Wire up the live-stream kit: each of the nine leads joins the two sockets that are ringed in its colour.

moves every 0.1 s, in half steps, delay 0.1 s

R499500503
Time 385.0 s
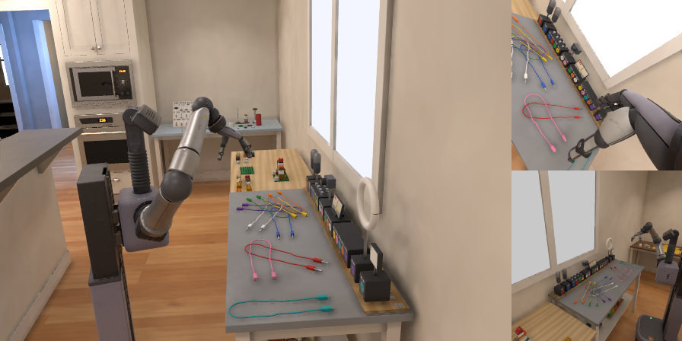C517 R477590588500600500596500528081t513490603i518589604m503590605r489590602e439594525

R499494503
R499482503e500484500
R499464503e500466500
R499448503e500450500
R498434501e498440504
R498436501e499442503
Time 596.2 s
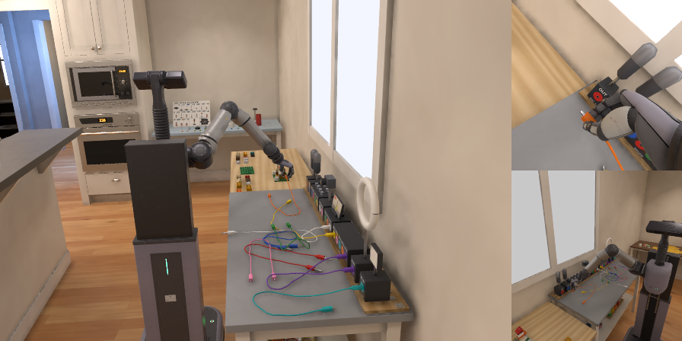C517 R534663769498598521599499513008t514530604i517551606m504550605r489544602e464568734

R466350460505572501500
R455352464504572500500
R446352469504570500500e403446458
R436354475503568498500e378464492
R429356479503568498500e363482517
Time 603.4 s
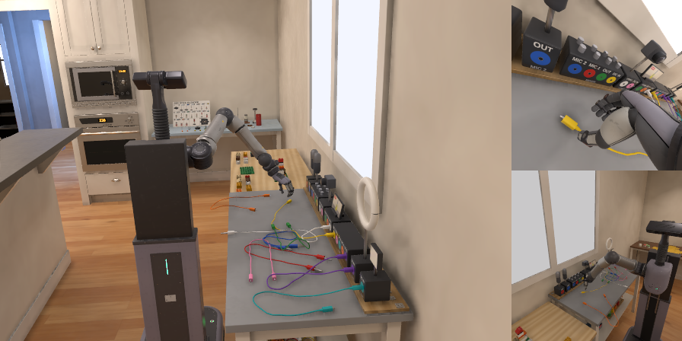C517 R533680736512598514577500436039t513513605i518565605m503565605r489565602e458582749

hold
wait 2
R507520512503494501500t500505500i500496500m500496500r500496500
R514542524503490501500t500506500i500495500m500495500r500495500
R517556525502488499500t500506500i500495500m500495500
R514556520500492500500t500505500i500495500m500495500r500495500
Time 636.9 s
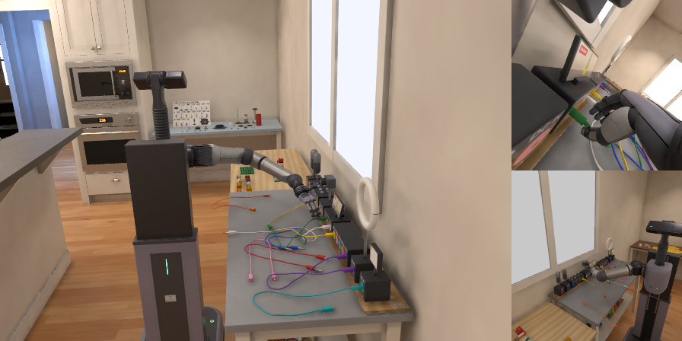C517 R555678661533588467509462408022t512522604i518556605m503557605r490557602e482626742

R391464430540544513500
R404478411542558519500
R415484404539562518500
R426486412535558516500
R436486424531550512500
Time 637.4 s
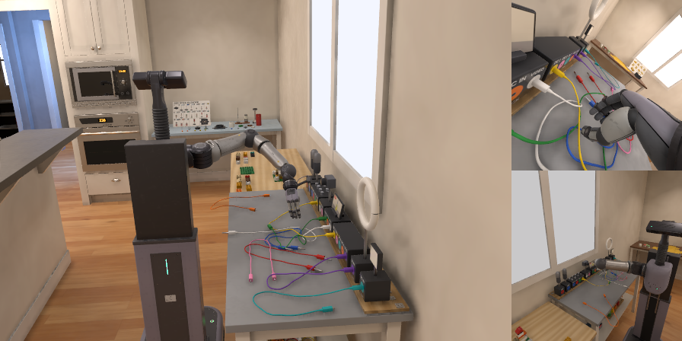C517 R535673645514598485476488404022t512522604i518556605m503557605r490557602e491606731

R452490443523538507500
R465492458516528504500
R477494474511518503500
R485496483
R490496492503506501500
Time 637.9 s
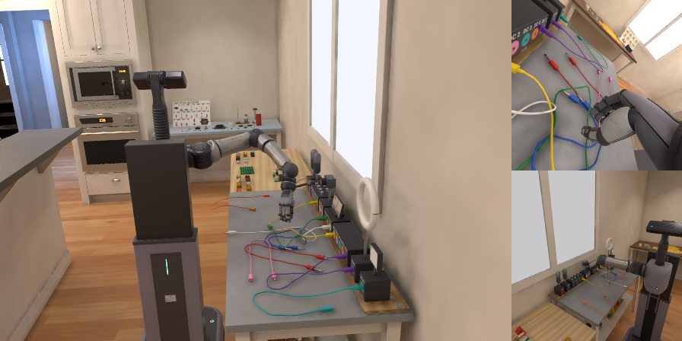C517 R528671636508600495457499410022t512522604i518556605m503557605r490557602e496605722

hold
hold
R497498499
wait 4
Rt500497501i500505501m500497498r500499500
Rt500487502i498515502m501486488r500490494
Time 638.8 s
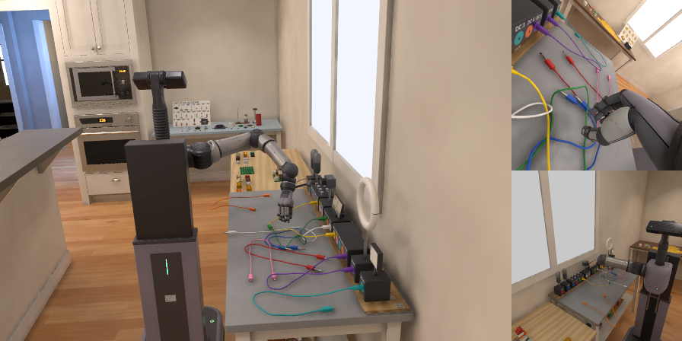C517 R527671635508600495456499410022t512522604i518556605m503556605r490557602e497605722

Rt500476501i496526500m501481474r501479480
Rt500472498i495526497m502485464r502478463
Rm501495472r502488465
Rm501499485
Rt500496499m500500495r500501490
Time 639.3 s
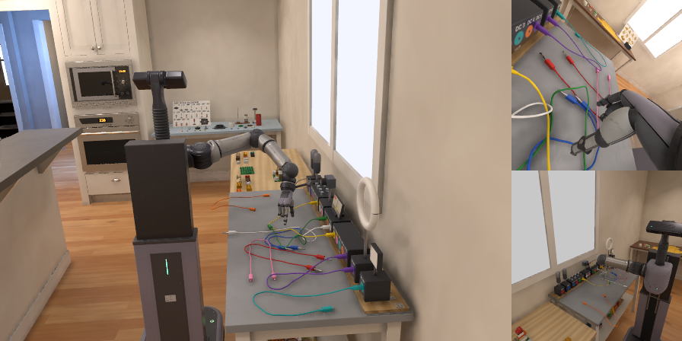C517 R527671635508600495456499410057t512492604i513587604m505537566r492532562e497605722

Ri500501500m500500498r500501495
hold
R496498498502506499500t500508500i500491499
R495500491503516501500t500511497i500489497
R491504482501532502500t500512493i500488491
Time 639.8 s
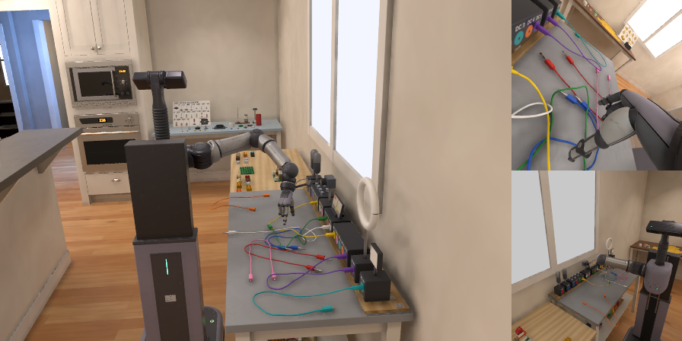C517 R527671635508600496455500411052t512495604i512582604m505537563r492534556e497605721

R487506471502550503500t500513487i500488488
R485508463503562505500t501511490i501489491
R481508457505570504500t501511493i501490495
R481510457505572504500t501509498i501491499
R480510456507572503500t501512499i501489500
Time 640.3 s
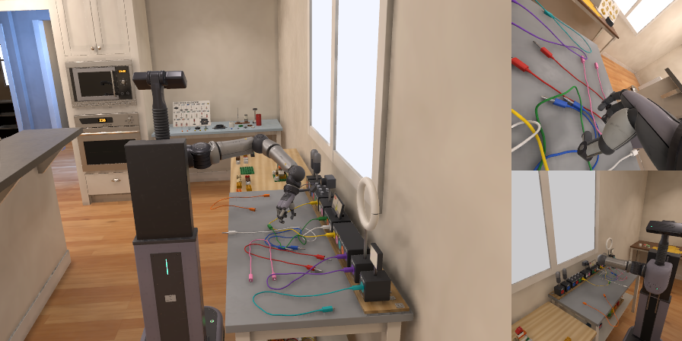C517 R525673629504600496428500431026t513512591i513565592m505537562r492534556e501610711

R482508459507568503500i501495500
R483506464507560503500i501495500
R485506472505548501500i500499500
R488504479503536501500t500496499i501495498m500500499r500500499
R492502486503526501500t500496500i500498500m500499500r499500500
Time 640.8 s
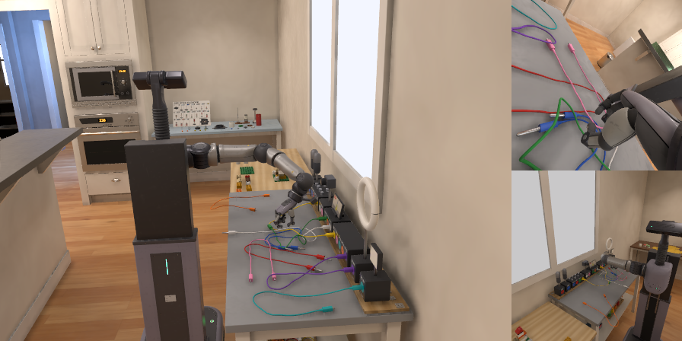C517 R521675620500600499404500474009t514524591i515555592m505537562r492534556e504617690

R496500493502516499500t500500499i500498500m500499500
R495498496502510499500t501508498i501494498m500500498r500500499
Rt500503500i499500500m500501500r501500500
Rt500505499i500496498m500501499r500500499
Rt500499501i500504501m500500501r500500501
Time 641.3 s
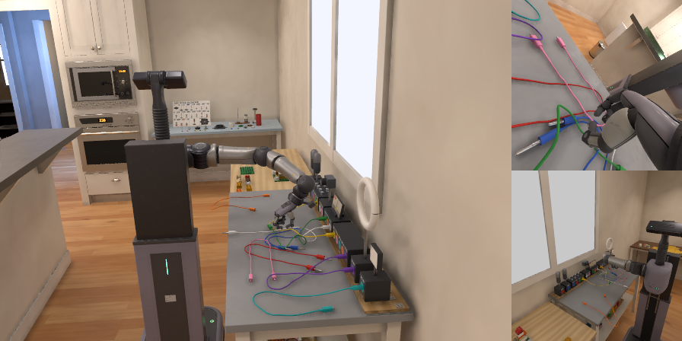C517 R520675619500600500401501484005t515526589i515551591m505537561r492534555e504618687

Ri500503501m500500501
hold
R498500501
hold
hold
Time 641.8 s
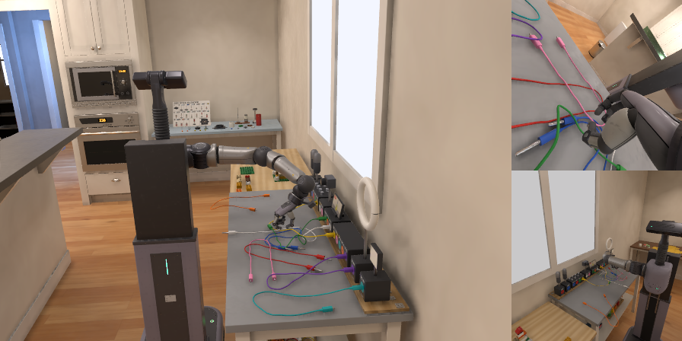C517 R521675619501600500401501484007t515525590i515554591m505537562r492534556e504618686

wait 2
Rt500498503i499503504m500500503
Rt500489511i499513512m499501516r500499509
Rt500477514i501526513m498517534r499508532
Rt499471510i502529507m498542538r498532544
Rt499476503i504518502m499549525r498554534
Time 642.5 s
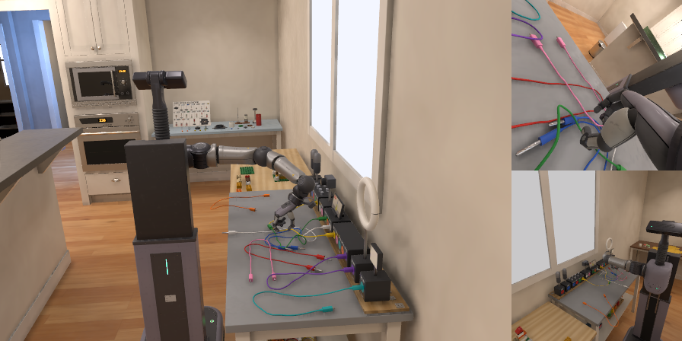C517 R521675619501600500401501484038t515509603i515575605m504544589r491535579e504618686

Rt498486499m500536508r499547514
Ri501503499m500517499r500523501
Ri500503499m500506499r500510498
Rt500501501i500501500m500500499r500503499
R499494503500494500500t500513501i500491500m500490500r500492499
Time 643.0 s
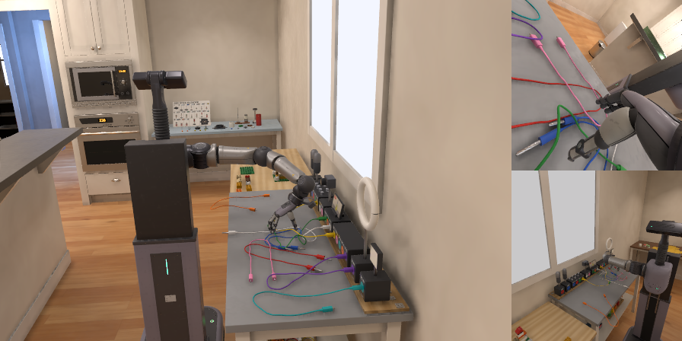C517 R521675619501600500401501484081t513490603i517588605m503589605r490588602e504618686

R502492503500482500500t500515501i500488500m500487500r500488500
R507486503500462500500t500512500i500489500m500487501r500488500
R511482503500444500500t500509499i500489500m500488500r500488500
R513478502498432501500t500511500i500487500m500488500r500488500
R513478502497426499500t500512500i500489500m500488500r500488500
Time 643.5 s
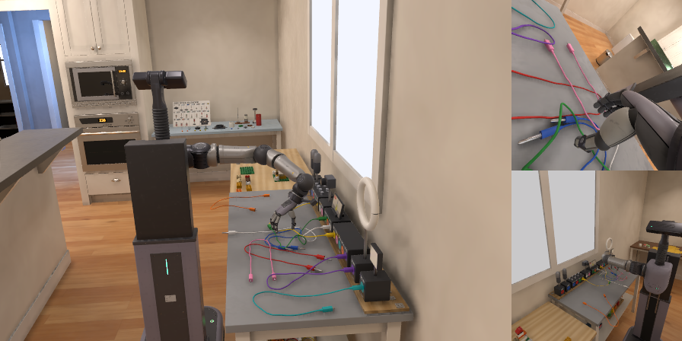C517 R522673619500600501408501462050t513508604i517570606m503571605r490571602e504616693

R513480502497424499500t500511500i500488500m500488500r500488500
R514486501499424498500t500509500i500495500m500495500r500495500
R513492499498424497500t500503500i500495500m500495500r500495500
R515498498498426497500t500503500
R514500496495426496500t500503499i500496499m500498499
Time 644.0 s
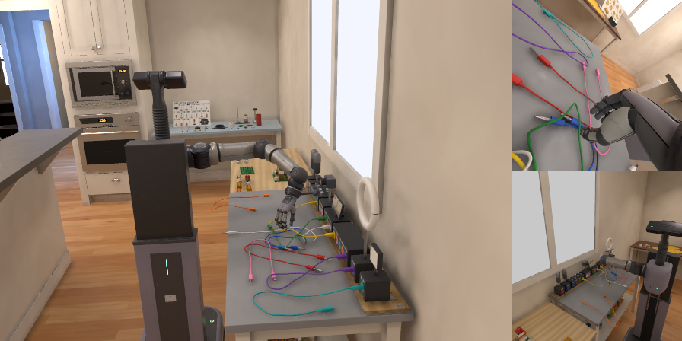C517 R525671618502600500441501419025t513520605i517557606m503558605r490558602e503613705

R514502496495426496500t501513497i500492498m500496499
R514502496497424495500t500501500i501500500m500499500e494474517
R512502497497424495500i500503501e495468508
R511502496499424494500i500504501e498472497
R511500496500424496500m500501500e500478488
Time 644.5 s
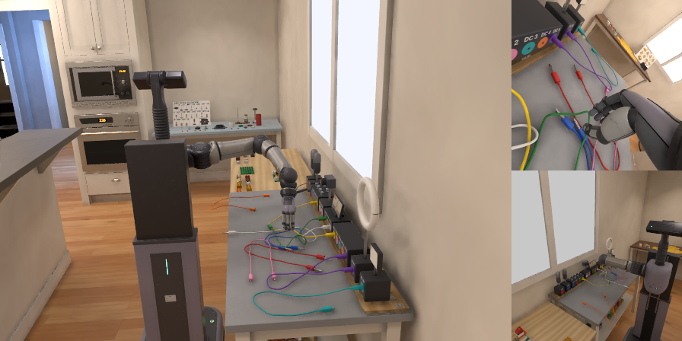C517 R529672618505600500486501401017t513525604i518555605m503555605r490557602e502609709

R513500495500424496500
R515502493500424496500
R513502495499430494500
R513502495500436496500
R510500497500448496500
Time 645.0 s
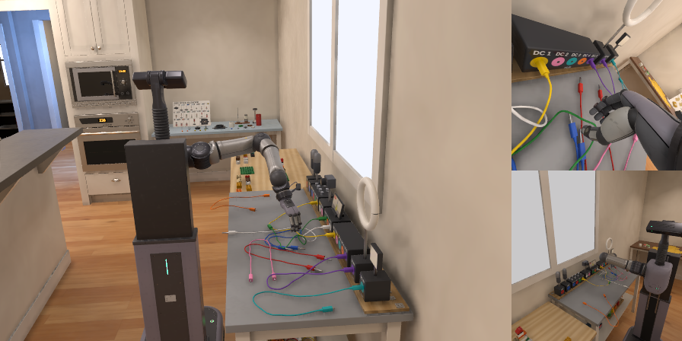C517 R532673616508600504542501409021t513523604i518556605m503556605r490557602e503607704

R508498498501462497500
R504498500501474497500
R501498502499484498500
hold
R498498501500496500500
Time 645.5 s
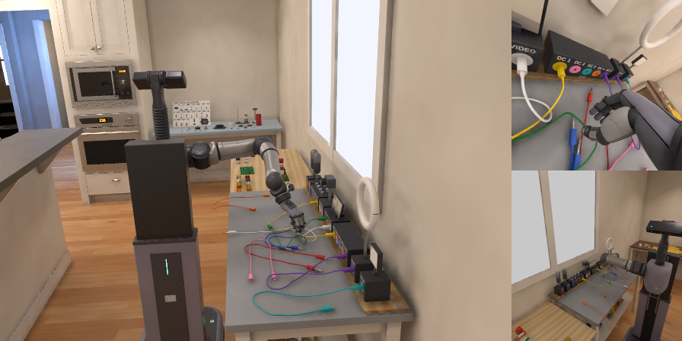C517 R534673616508599506563500422021t513523604i518556605m503556605r490557602e503609701

hold
hold
hold
R498502501
R498516501
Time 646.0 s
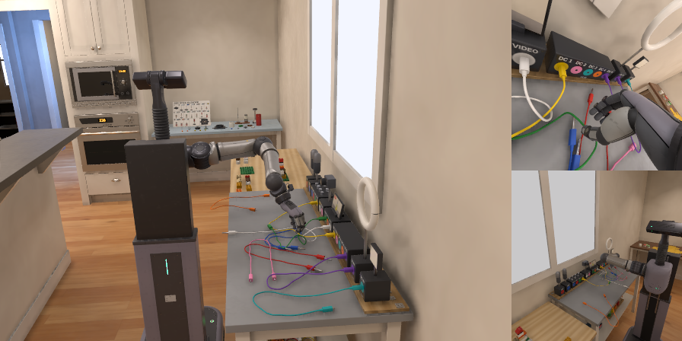C517 R534673616508599507563500423021t513523604i518556605m503556605r490557602e503610700

R499532503500498500500
R499540503
R499540503
R498530501
R497522502
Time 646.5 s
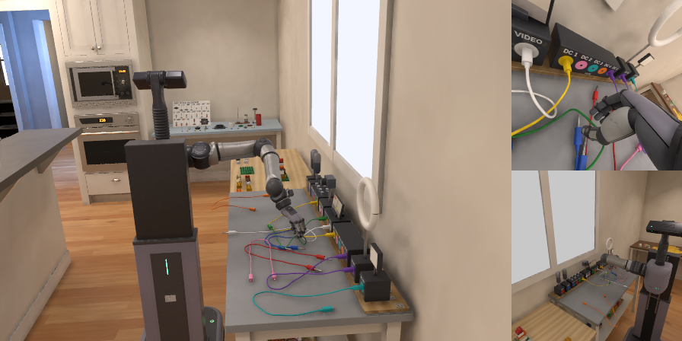C517 R534680616507599507564500423021t513523604i518556605m503556605r490557602e504611698

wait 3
R498498501
hold
hold
Rt500505500i500495500m500495500r500495500
hold
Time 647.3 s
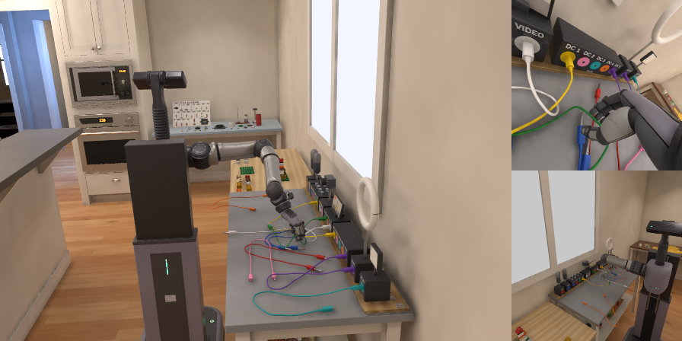C517 R534682616508599507564500423019t513524604i518555605m503555605r490556602e504612698

Rt500505500i500495500m500495500r500495500
Rt500504500i500494500m500495500r500495500
Rt500504500i500495500m500495500r500495500
Rt500504500i500494500m500495500r500494500
Rt500504500i500494500m500495500r500494500
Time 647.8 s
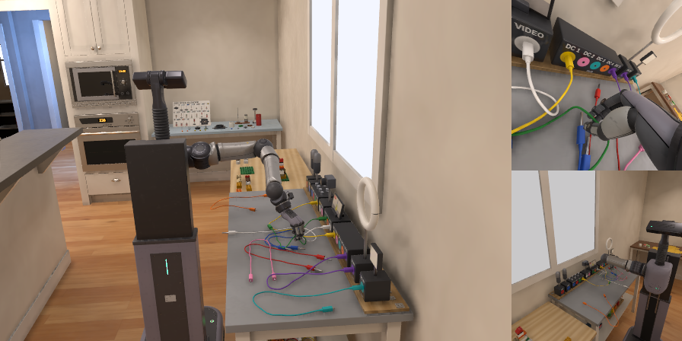C517 R534682616508599507564500423003t513531604i518547606m503547605r490547602e504612698

Rt500504500i500494499m500495500r500494500
Rt500505500i500493498m500495500r500494500
Rt500505500m500495500r500495500
Rt500506500m500495500
Rt500507499i500498499m500498499
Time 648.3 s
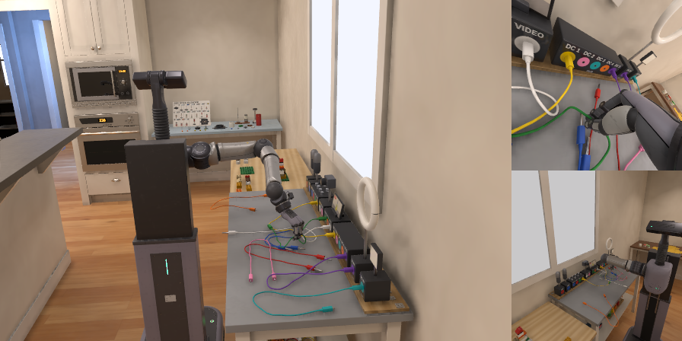C517 R534682616508599507564500423000t513534606i518542605m503540606r489540603e504612698

Rt500508498i499496499m500498499
Rt501514496i499492497m501496498r500499499
R498496501t501516494i498490496m501494497
R501486502
R505470504499500498500m500496498
R511450507
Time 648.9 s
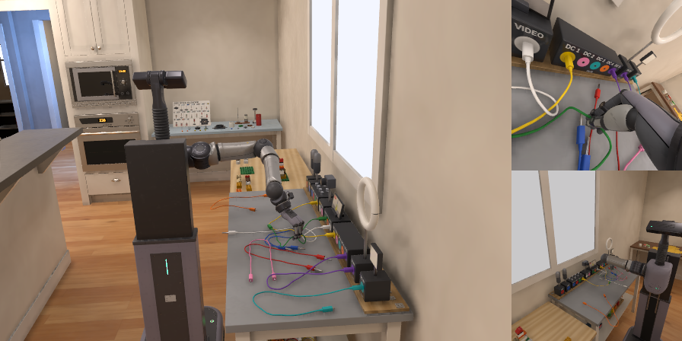C517 R534681616507599507564500423000t512537605i517542606m504537604r489539602e504611698

R517438509
R532442502
R547458497t502514495
R559486490
R565512484
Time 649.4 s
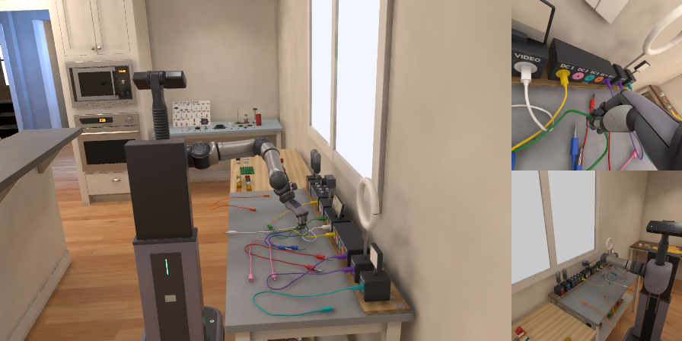C517 R541671616508599507564500423000t512537605i517542606m503537604r489539602e503610699

R561534482501500497500
R557546482
R546558484503500493500
R536564486505500492500
R524562486507500491500
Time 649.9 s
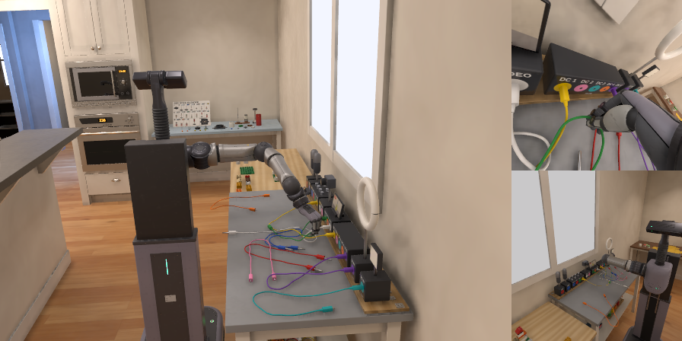C517 R553679612510599508564500423000t512537605i517543606m503537604r489538602e504617690

R516554488507500491500
R511540491505500492500
R507530496
R503520498
R502510499501500497500
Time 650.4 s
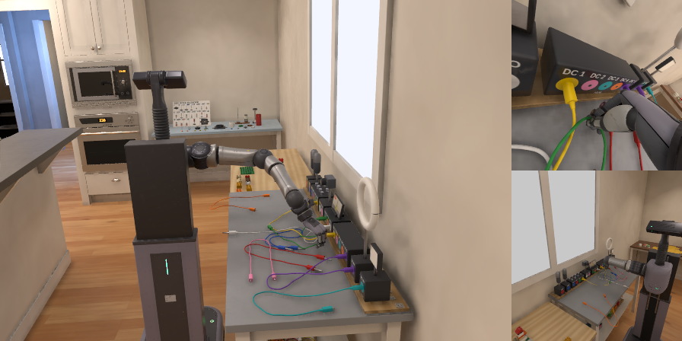C517 R557689610514598511564500423000t512537605i517543606m503537604r489538602e503621684

R500504500
hold
hold
hold
hold
R498498501502508499500
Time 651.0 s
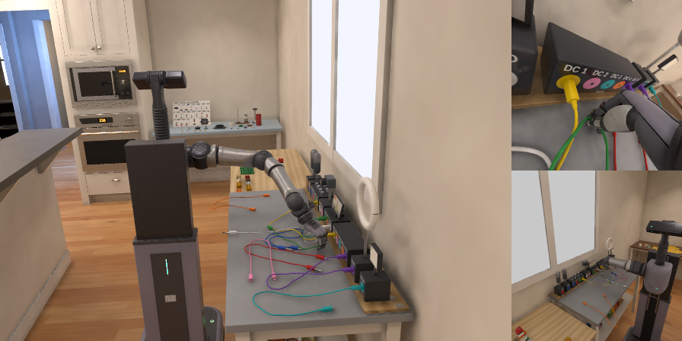C517 R557690610515598512564499423000t512537605i517543606m503537604r489538602e503622684

R499496503502518496500
R499496503504530495500
R499494505505540492500
R500494504505546490500
R500494504505548490500
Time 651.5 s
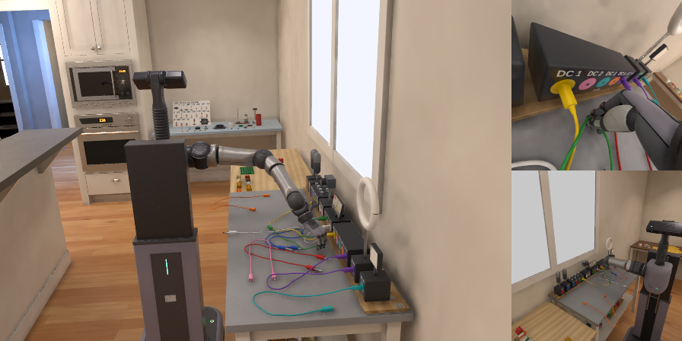C517 R557690610521597511546500411000t512537605i517543606m503537604r489538602e504620687

R498496504504550491500
R496498505504550491500
R496500505503550489500
R496500505501548490500
R499500505499544491500
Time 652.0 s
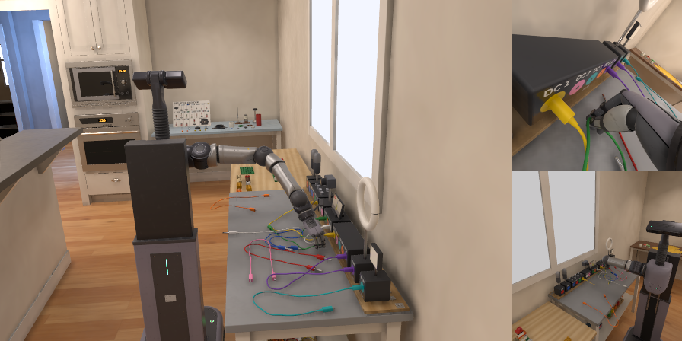C517 R558690611531595504513500401000t512537605i517543606m503537604r489538602e504618690

R498500504499538491500
R498504504499530494500
R495506503500522496500
R495508503501516497500
R496506500
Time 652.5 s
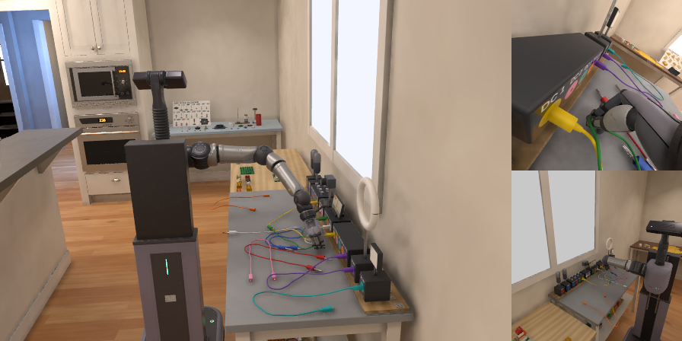C517 R557691611535594497492500400000t512537605i517543606m503537604r489538602e504618691

hold
R498500501500502500500t502512496m501498499
Rt501509497i500493497m501499500
Rt501508498
R497500502t501509497i500492497
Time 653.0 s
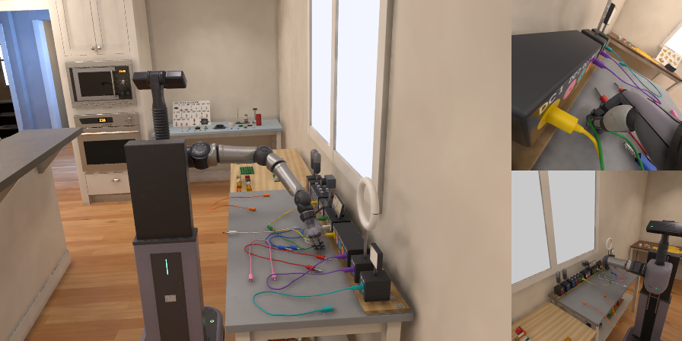C517 R557692611535594496490500401000t512537605i517543606m504537605r489538602e504618691

Rt501511497m500498499
Rt501512496i499491497
Rt501513495i499490496
Rt501514495i499489496m500497498
Rt501515495
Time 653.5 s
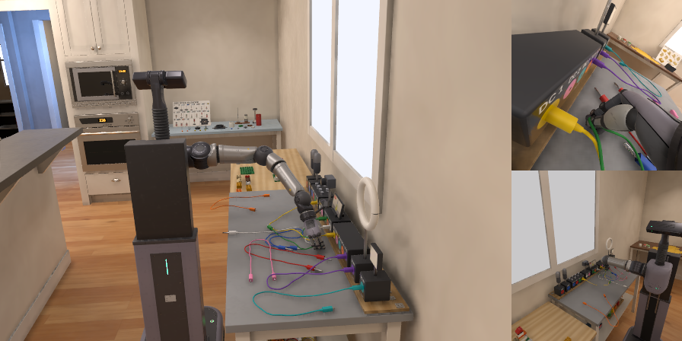C517 R557692611535594496490500401000t513537605i519541605m504537605r490538602e504618691

R500498500501496502500
R502496499499488503500
R504490495500476504500
R507484491500464507500
R509482488498456508500t501511496i497493497m500499499
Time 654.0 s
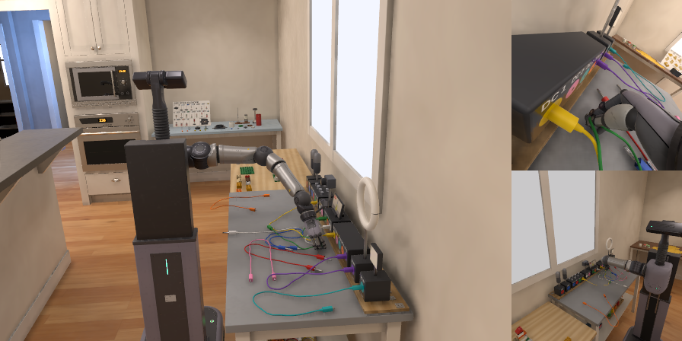C517 R558691610533595501501500400000t513538605i520541605m503537605r489538602e504619690

R512484486497450511500t500508498i497494498m500499500
R514488485496448512500
R513496483497448514500
R514500485495452515500
R511506487494458513500
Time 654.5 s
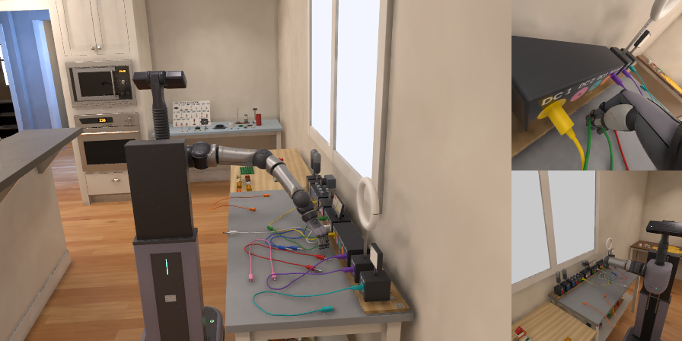C517 R561690607522597509536500407000t512537605i518542605m503537605r489538602e503621684

R506508494493468511500
R503512501495478510500e495516484
R499512505495486508500e499514491
R499510505e497512499
R498506504499496503500
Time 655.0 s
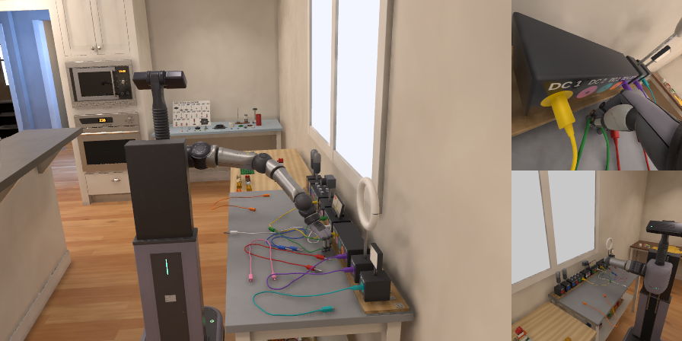C517 R562692606514599508551500414000t512538605i518542605m503537605r489538602e503624680

R498502504
hold
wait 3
R499500503t501506498i500495498m500501500r500502501
R499502503t501497500i500504500m500509501r499509501
Rt501486500i501513501m499519502r499514501
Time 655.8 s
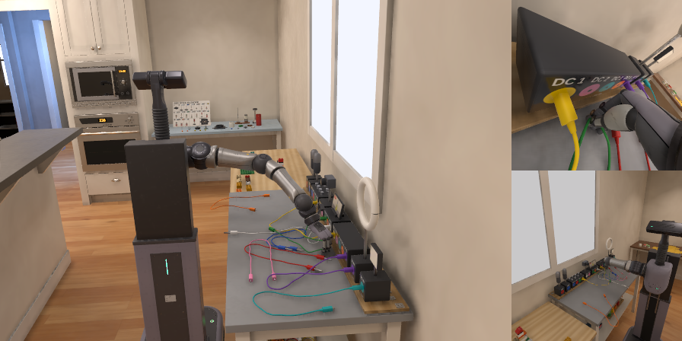C517 R562693606513599508551500414000t512537605i518542605m503537605r489539602e502625680

R497498502t501483499i500513500m500520501r500515500
Rt500483499i500516499m500516501r501516500
R498496501t500491499i499509499m501513500r501511499
R498496501t500497500m501510500r500505500
R498494501m501508500
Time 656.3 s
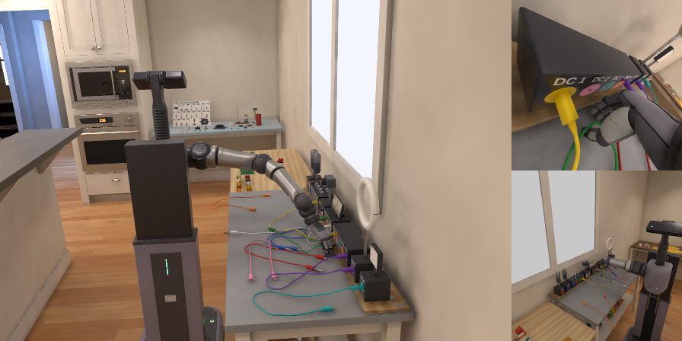C517 R562693607513599508551500414027t513519604i518559605m503559605r490560602e502625681

R497488502t500501500m500501500r500499500
R494482501m500497501
R494472501m499496501
R494466501498500501500m500497500
R496460500m500498500
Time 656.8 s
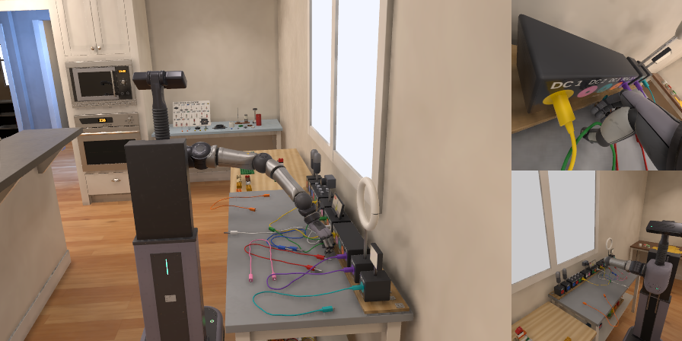C517 R561690607513599508551500414027t513520604i517559605m503560605r490559602e503623682

R496458500
R496462500
R497470502
R497480502
R497488502
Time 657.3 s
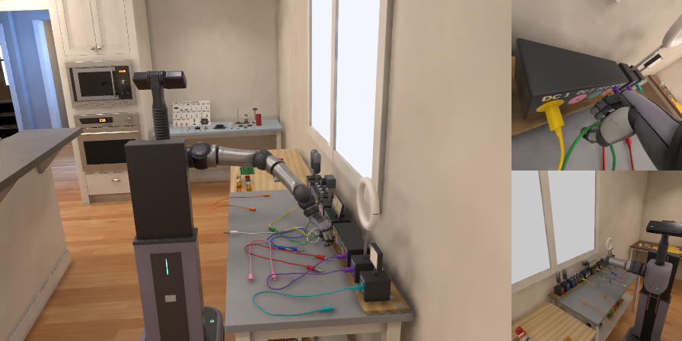C517 R561683606513599507551500414026t513520604i517559605m504559605r490559602e503621684

R497492502
hold
hold
hold
hold
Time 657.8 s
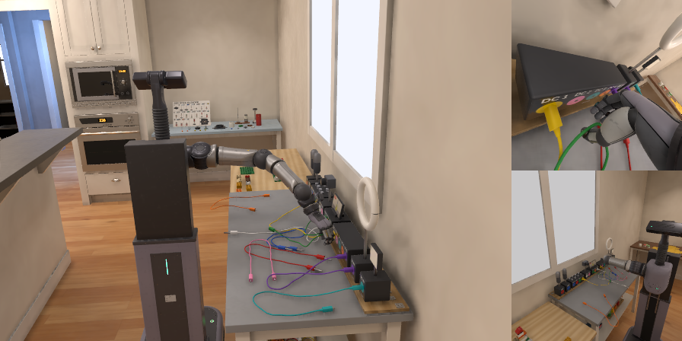C517 R561682607512599507551500414026t513520604i517559605m504559605r490559602e503620684

R499504491504506500500t500491500i500508500m500509500r500509500
R500514481508512502500t500485500i500514500m500515500r500514500
R501522471514518503500r500513500
R502526468515522502500i500507500
R501522471515522502500
R498516478514518503500
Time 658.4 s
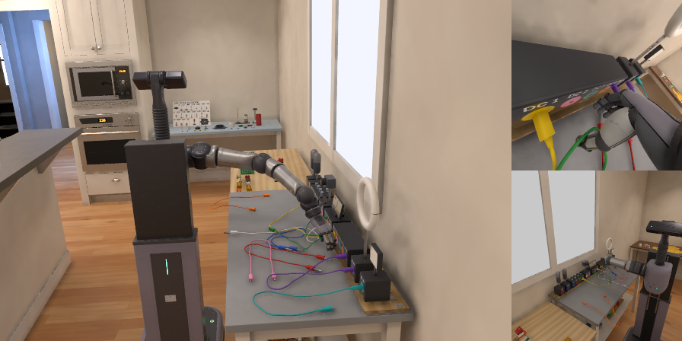C517 R561686602512598514542508410055t512505604i517573605m504573605r489574602e501625674

R496512486511514503500
R495508491508510502500
R493502497505508501500
R491498505505506501500
R486496511504506500500
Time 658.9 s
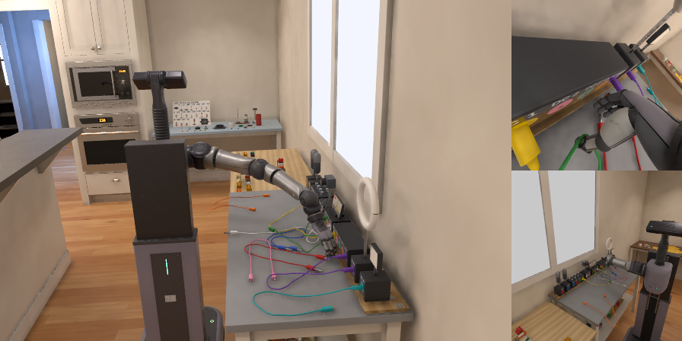C517 R561688599511597520533515407056t512505604i517573605m504573605r489574602e499627669

R480494517506506499500
R476488522506508499500
R474478523504512500500
R477468521502512499500
R480460517497514499500
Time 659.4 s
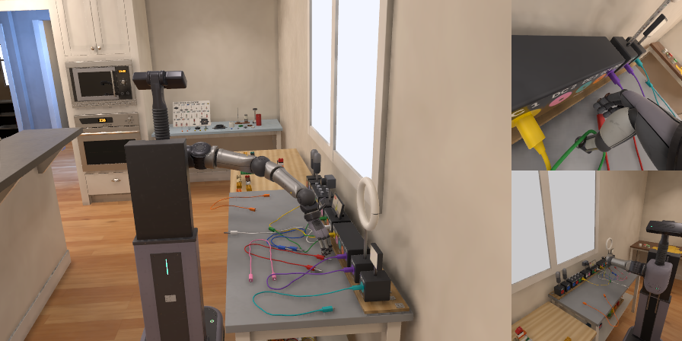C517 R557686603513597523528518406056t512505604i517573605m504573605r489574602e502624676

R484460512495512499500
R487464510495510499500
R491472508
R492480507497506499500
R495486503
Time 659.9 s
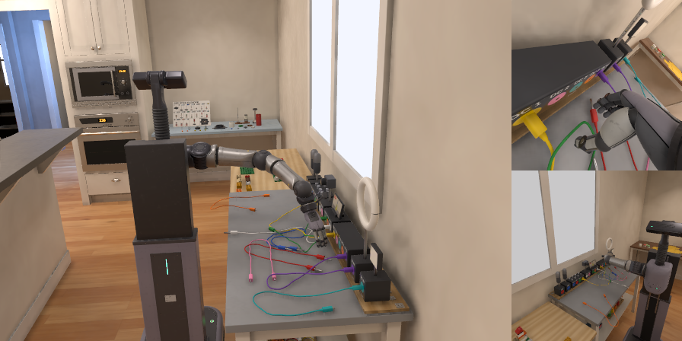C517 R555679605516597519521516403056t512505604i517573605m504573605r489574602e503620682

hold
R498494504
hold
hold
hold
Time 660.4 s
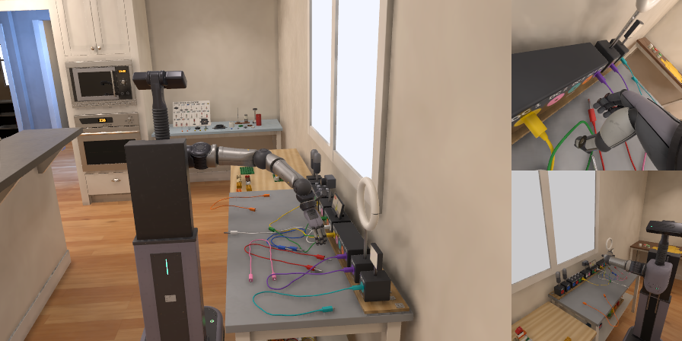C517 R554678605516597518519515403056t512505604i517573605m504573605r489574602e503620683

hold
R476498510497512499500t500510500i500492500m500492500r500491500
R451498520493524500500t500513500i500488500m500488500r500488500
R415498537486540499500t500512500i500489500m500488500r500488500
R390498550482552501500t500510500i500490500m500489500r500490500
R385500553482554501500t500503500i500498500m500499500r500494500
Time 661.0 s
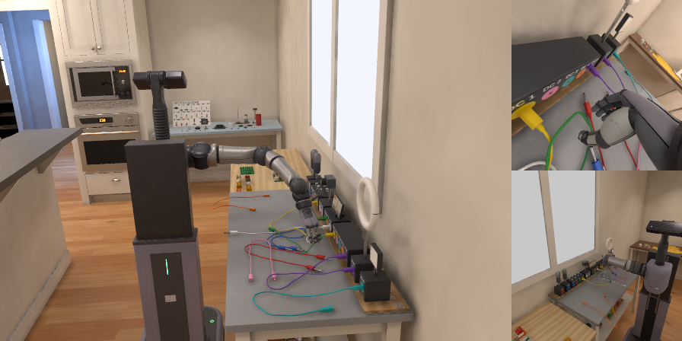C517 R546678608519598511505510401032t513517604i517562605m504561605r490562602e504614695

R396502548485548502500i500497500m500497500r500498500
R419504537488538503500t500500499r500499500
R441504526490528503500t500505499i500495499m500496499e492478533
R463506515t500501500i500499500m500499500e496490516
R479506508498508501500t500504499i500497499m500499499e499496505
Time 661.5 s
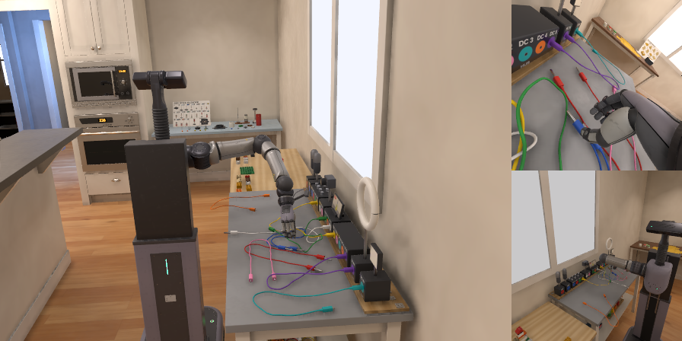C517 R528679616519598496475500403022t513522604i517556605m504556605r490557602e502607707

R490506503t500501501i500501500m499500500e500500500
Rt500502500i500499500m500499500
R498502501t501505499i500497500m500498500
Rt500499500i500501500m500500501
Rm500501500
